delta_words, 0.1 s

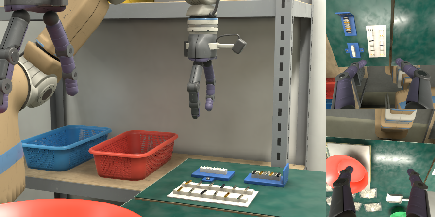R -150 80 612, 0 100 0, 36 0 93, 126, tips 0 -74 146, 0 74 147. L 79 166 1015, 0 100 0, -37 0 -93, 70, tips 0 44 146, 0 -42 146. Base. Camera 355, 0 16 99, 100 1 0

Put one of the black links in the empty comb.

R right 0i500500500 L right 1 down 22 near 3 cw 1 close 14t500497500i500512500 B500500500
